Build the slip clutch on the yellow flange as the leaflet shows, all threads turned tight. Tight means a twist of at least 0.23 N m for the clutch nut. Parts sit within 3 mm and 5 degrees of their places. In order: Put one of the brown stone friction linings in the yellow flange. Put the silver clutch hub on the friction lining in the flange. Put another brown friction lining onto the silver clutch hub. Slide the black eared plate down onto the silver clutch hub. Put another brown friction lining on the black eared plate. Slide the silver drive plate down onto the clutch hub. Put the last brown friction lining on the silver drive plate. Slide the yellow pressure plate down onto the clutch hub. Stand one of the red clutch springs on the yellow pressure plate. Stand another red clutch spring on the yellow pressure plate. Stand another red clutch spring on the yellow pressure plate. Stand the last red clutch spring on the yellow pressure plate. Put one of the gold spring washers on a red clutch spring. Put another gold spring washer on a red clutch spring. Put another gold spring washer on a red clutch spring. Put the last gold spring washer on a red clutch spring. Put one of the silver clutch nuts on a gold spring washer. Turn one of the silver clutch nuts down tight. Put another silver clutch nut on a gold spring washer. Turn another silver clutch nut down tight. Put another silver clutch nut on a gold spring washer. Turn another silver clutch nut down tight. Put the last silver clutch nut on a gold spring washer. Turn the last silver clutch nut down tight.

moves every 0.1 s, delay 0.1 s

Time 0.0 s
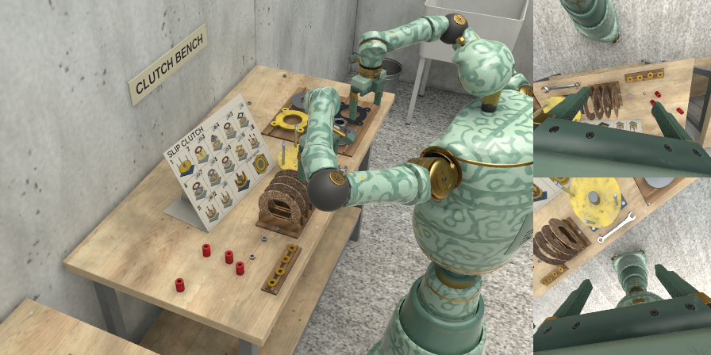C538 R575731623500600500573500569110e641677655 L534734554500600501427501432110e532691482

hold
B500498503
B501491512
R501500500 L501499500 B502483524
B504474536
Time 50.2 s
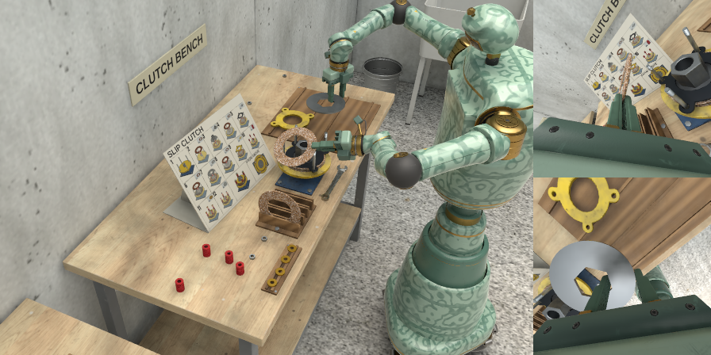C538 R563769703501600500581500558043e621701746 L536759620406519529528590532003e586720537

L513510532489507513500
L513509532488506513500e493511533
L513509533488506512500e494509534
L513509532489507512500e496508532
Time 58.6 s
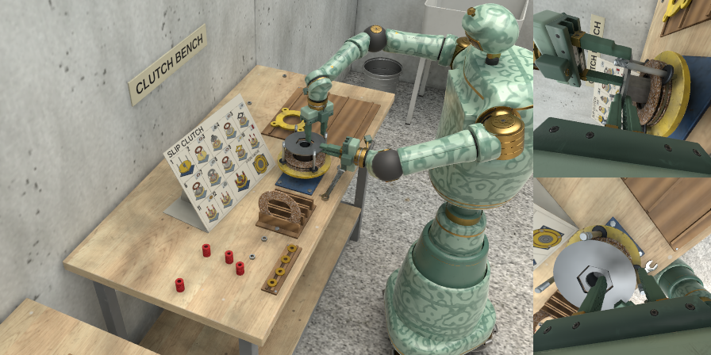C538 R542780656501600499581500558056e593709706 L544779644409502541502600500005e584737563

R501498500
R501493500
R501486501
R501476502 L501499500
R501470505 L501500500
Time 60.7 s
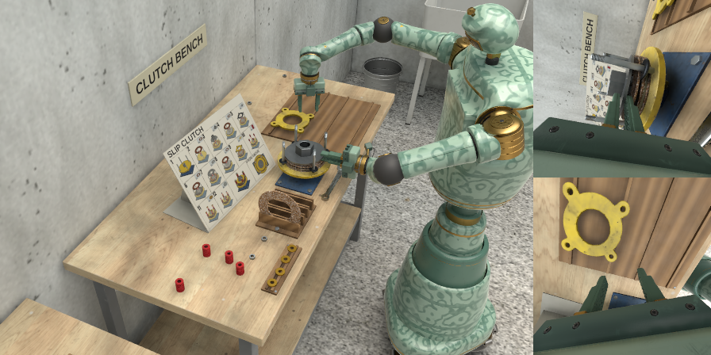C538 R538787711500600499600500502053e605714731 L547787643409504541504600499010e586741563

R499520521500519500500 L522495485
R498520520501519501500 L518492482500500500521
R498520520501518501500 L510488479502499498500
R498518518500516500500 L502487476504497496500
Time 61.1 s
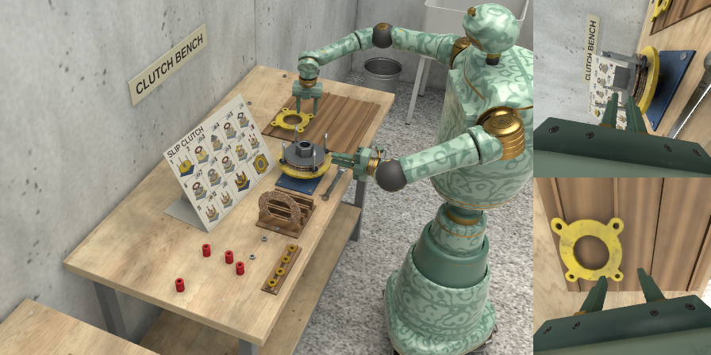C538 R537796720500600499597500474053e605720731 L555785636409505541505600499031e587742555

R499513514500512500500 L495490475508495493500
R500508508500508500500 L490494476511494490500
R500503504 L488496476512493488500
L488497476512493488500
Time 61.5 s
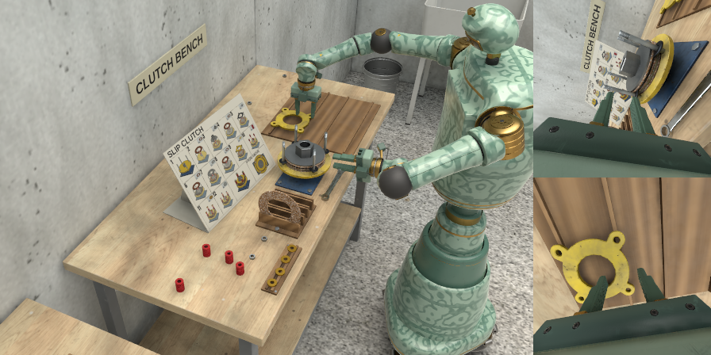C538 R536801725500600499591499459053e605723730 L552781626407511535516598513031e588739544

L488498477512493488500
L488497477511493488500
L488497477511493488500e504487480
L488497476512493488500e505486480
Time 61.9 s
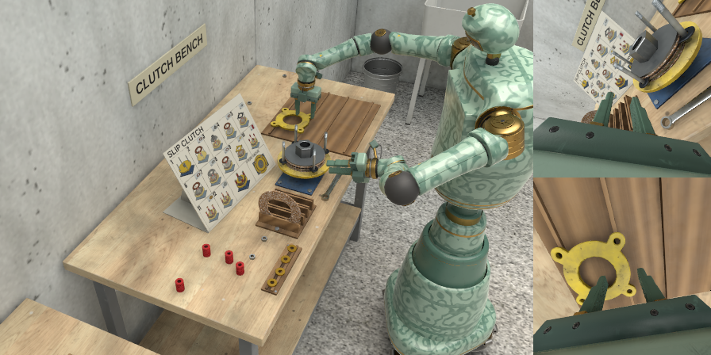C538 R536801725500600499591499459053e605723730 L547780616407523529531590531031e590735534

L489497477512493488500
L489497477511493488500
L488498477511493488500
L488498478511493488500
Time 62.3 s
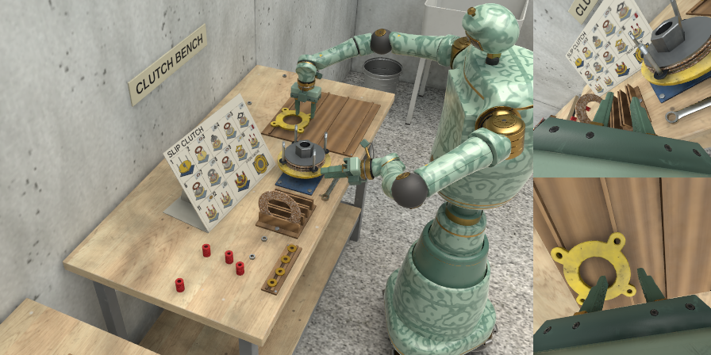C538 R536801725500600499591499459053e605723730 L542779606409534524542576549031e593729526

L489497478512493488500
L489497477512493488500
L490497477512493488500
L489497478511493488500
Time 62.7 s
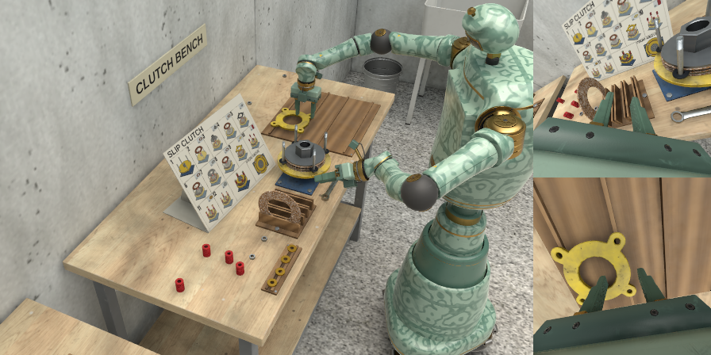C538 R536801725500600499591499459053e605723730 L537778596414546523548558566031e597724517

L489497478511493488500
L489497478512493488500
L490497478512493488500
L490497478511493488500
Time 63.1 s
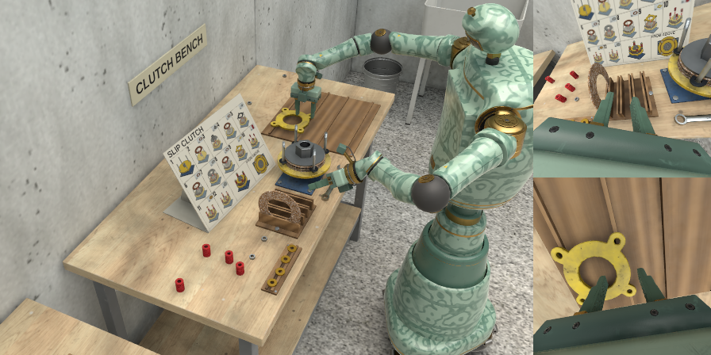C538 R536801725500600499591499459053e605723730 L532777587421557523549536579031e602719511

L490497478511493488500
L489497478512493488500
L490496479511494488500
L491496481510494489500
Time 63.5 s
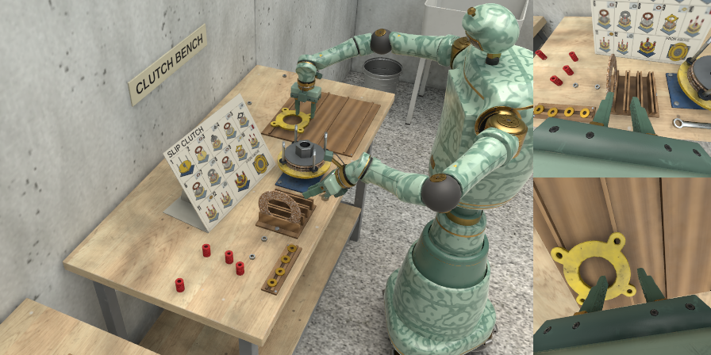C538 R536801725500600499591499459053e605723730 L528776578430566527546513588031e605714507

L493497486508495492500
L496498492505497495500
L499499496
hold
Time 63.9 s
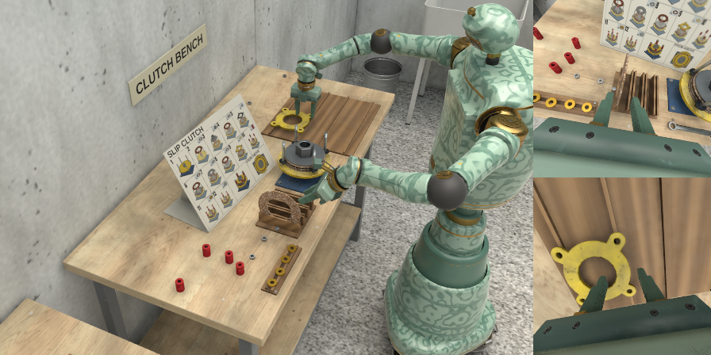C538 R536801725500600499591499459053e605723730 L525775573435570530541499591031e606712506

hold
hold
hold
R500503500 L498502501
R500507500 L496506502
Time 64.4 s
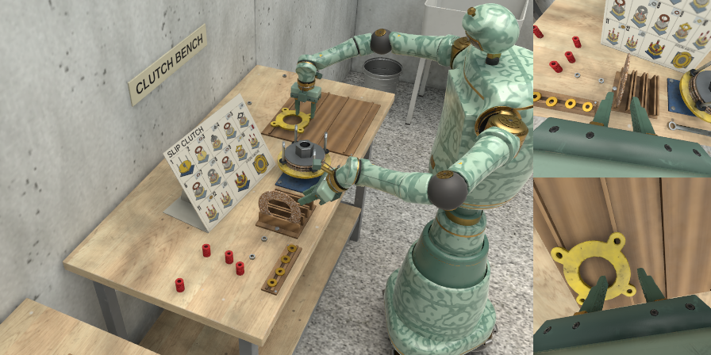C538 R536802725500600499591499459053e605723730 L525775573435570530541499591031e606712506

R500513499 L492510504
R500517499501500501500 L488513506
R501516499 L487513506
R501513500 L489512505
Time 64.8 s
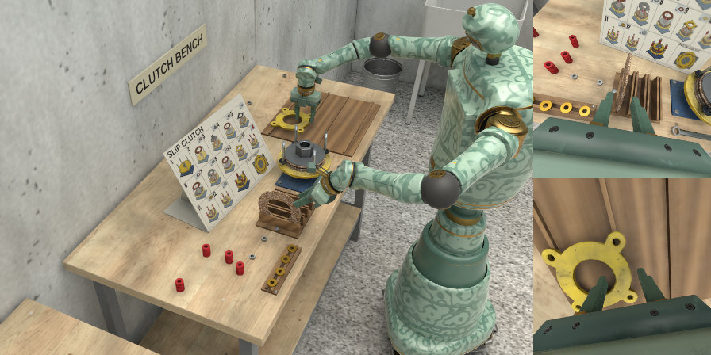C538 R536808725500600500591500459053e604727728 L520780575435570530541499591031e602715510

R501511500 L492508504
R500508500 L495506503
R500504500 L497503502
hold
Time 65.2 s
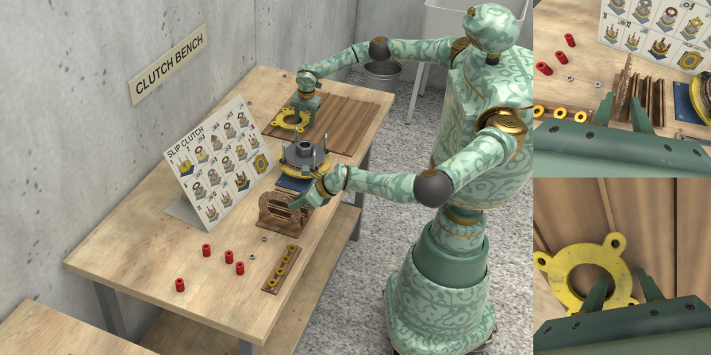C538 R536812725500600500591500459053e604729727 L517783577435570530541499591031e600716513

hold
L501499499500500500470
hold
hold
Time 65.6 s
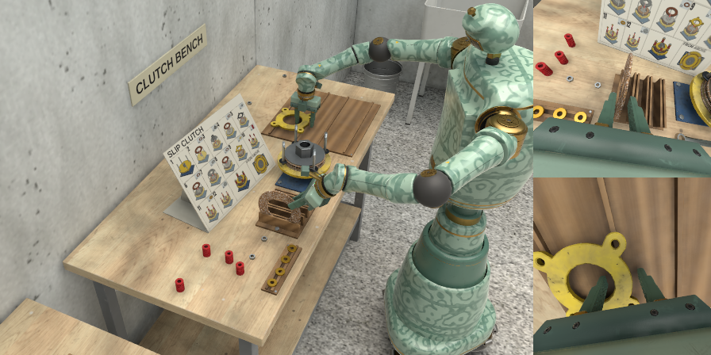C538 R536812725499600500591500459053e604729727 L517783577435570530541499591003e600716513

hold
R501500500500500500460
R501500500500500500460
R500499500500500500468
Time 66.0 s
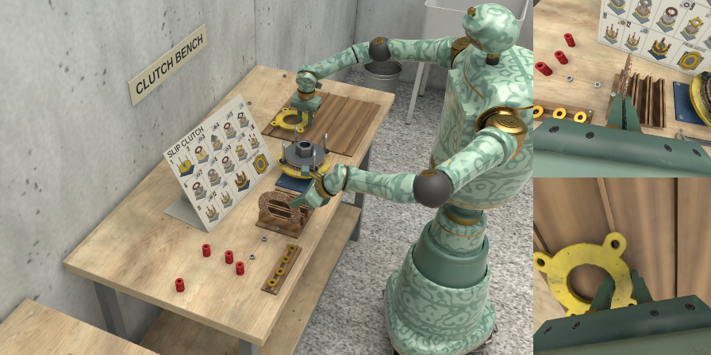C538 R536812725500600500591500459030e604729727 L517783577435570530541499591003e600716513

R500499500
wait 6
R500493500 L501493500
R500486500 L501486500499500501500e501489499
R501472499500498501500 L501472500498501502500
R502461498501495502500 L502463500497502504500
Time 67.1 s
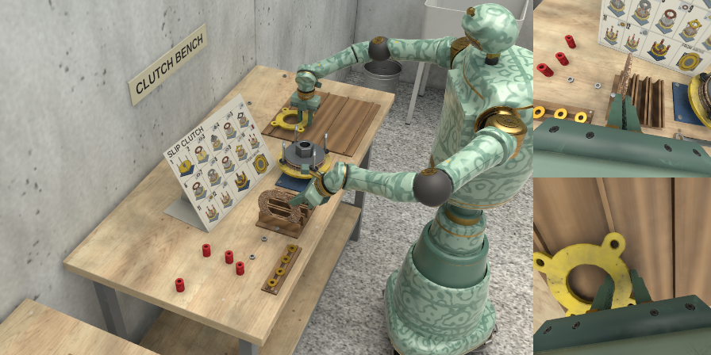C538 R536809725501600499591498459030e604726728 L517780577435570530541500591003e600712512

R505458496501490502500 L504462503495503506500
R507465494500485502500 L505466508492504508500
R508475493500482502500 L507477514490505510500
R509482493501482501500 L509486518489506512500
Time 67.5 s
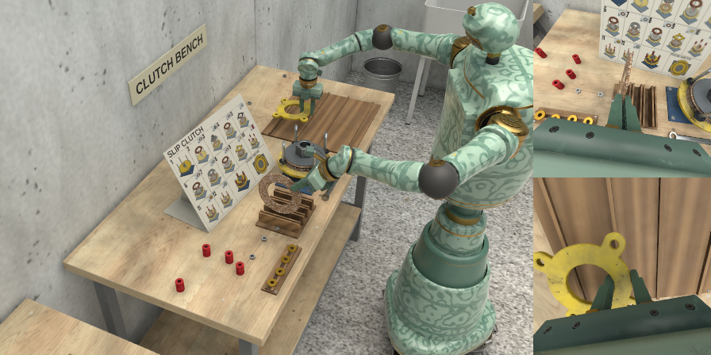C538 R539795723501600499597499476030e608718734 L519765579430567527545512588003e601707512

R509484493501482501500 L510491520489507513500
R508484492500482502500 L510492520489507513500
R509484492500482502500 L510493519489507513500
R509484493500482502500 L510493519489507512500
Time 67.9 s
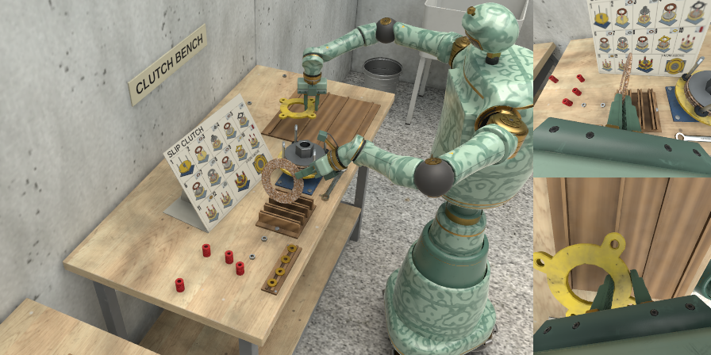C538 R543790720501600500600499503030e610713737 L522762587421557523549535580003e599709514

R509485493500482502500 L509493519488507512500
R509485493500483502500 L509494518488506513500
R509485492500483501500 L509493518489506513500
R509484492499482501500 L509493518489507513500
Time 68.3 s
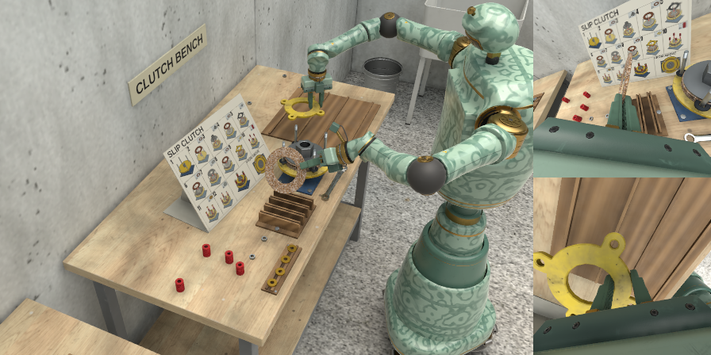C538 R546785717501600500596499529030e613710740 L526760595414546522547557567003e595711519

R509484492499482501500 L509494518488507512500
R509485493499483502500 L509494518489507512500
R509485493499483502500 L509495520489507513500e490503516
R510485492499482501500 L510498523488506513500
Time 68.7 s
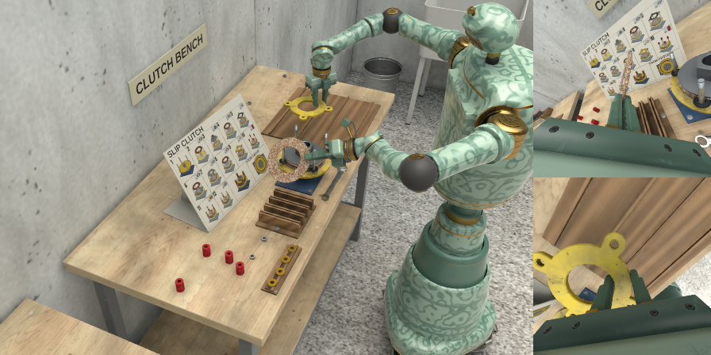C538 R550780714501600500584499554030e615707742 L529757603409533524541575552003e591712525

R509485492500482501500 L512501527488506513500
R509485492499483501500 L513504530489507512500
R509484492499483501500 L514508533489507512500
R510484492499482501500 L515509536488507513500
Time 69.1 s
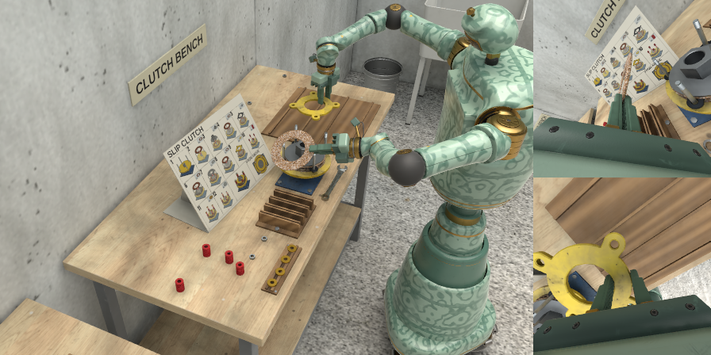C538 R554775711501600501567499575030e617703743 L534758615406521528530589534003e586717536

R509485493499483502500 L516509537488507513500
R508487493498484501500 L515509536489506512500e492513537
R507488494498488501500 L515509537489506512500
R505491496499492501500 L514509535489507512500
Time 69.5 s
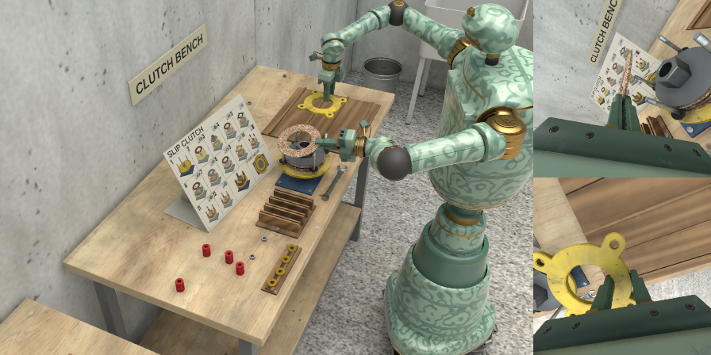C538 R557771709501600501545499589030e619701744 L540763631406509534515598516003e583723552

R503494498 L512510530490506511500
R501496498 L510510524492505508500
L506512514495503505500
R501496499498500501500 L503511506
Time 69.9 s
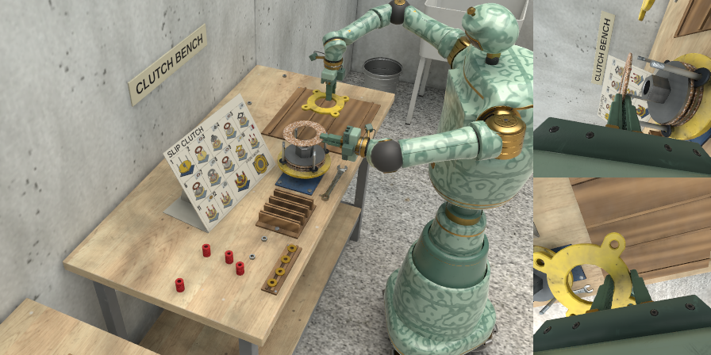C538 R558770708501600501541499591030e619700744 L544768643409501541502600502003e582728562

R501496499 L502507500
R501496499497500501500
hold
hold
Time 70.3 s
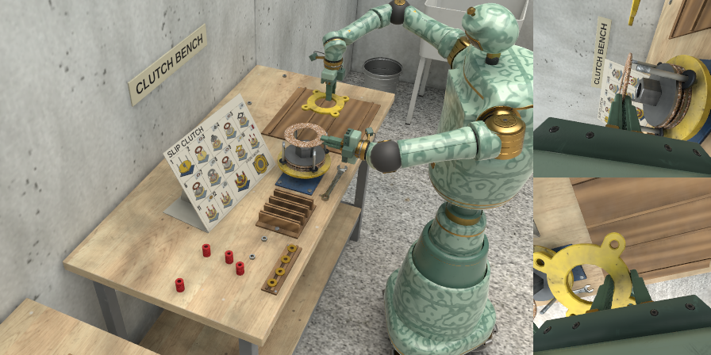C538 R558770708500600500541500591030e620701745 L544770644409500541501600501003e583729563

hold
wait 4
R501496498
hold
R502496498
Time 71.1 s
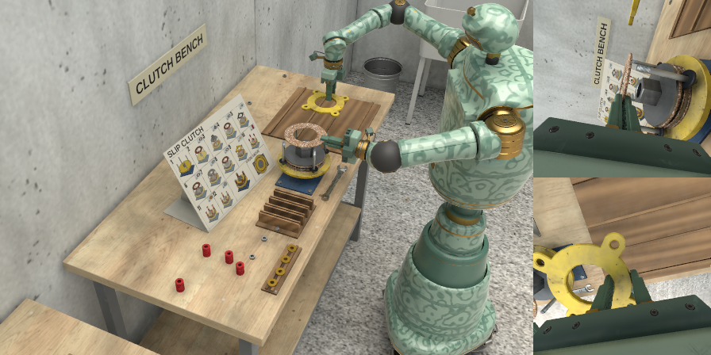C538 R558770708500600500541500591030e619701745 L544770644409500541501600501003e583729563

hold
hold
L502502498
L501506498500500501500
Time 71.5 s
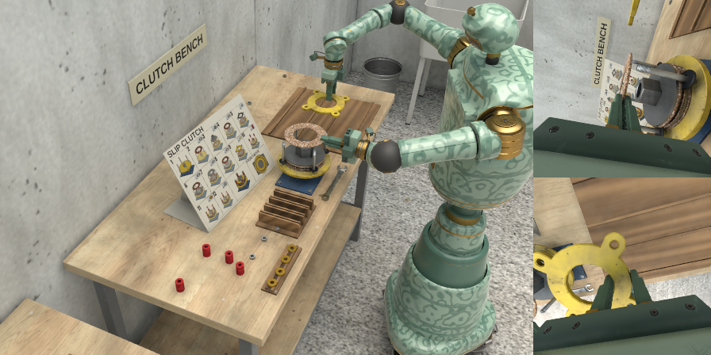C538 R559770708500600500541500591030e620700745 L544771644409500541501600501003e583729563

L501509498
L501511499
L501516499
L502521500
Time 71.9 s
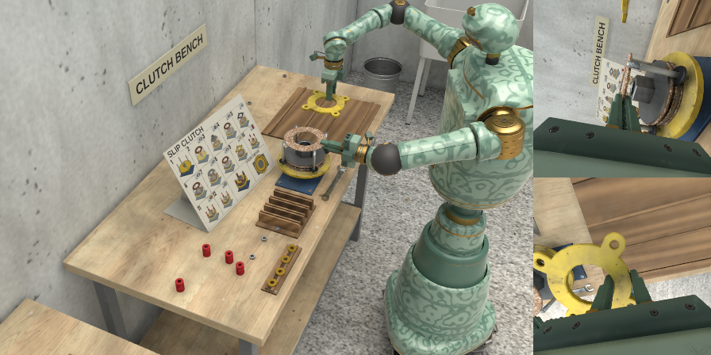C538 R559770708500600500541500591030e620700745 L544776643409500541500600501003e583733563

L501523499499500498500
L501519499498500495500
L501514499498500494500e501504499
L501509500498500495510e501505497
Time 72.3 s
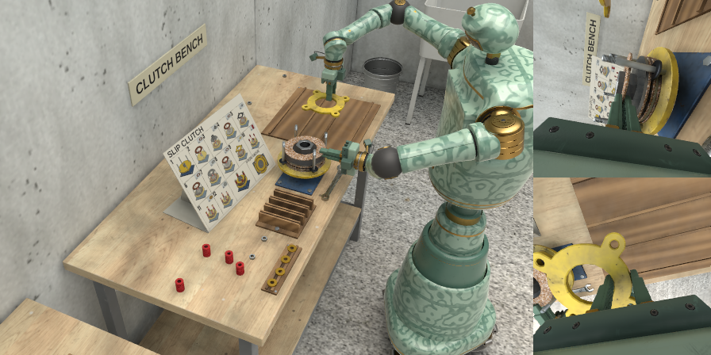C538 R558770708500600500541500591030e620701745 L544785643409506541506600499003e584737565

L501504500499500498506
hold
L501500499500500500500
hold
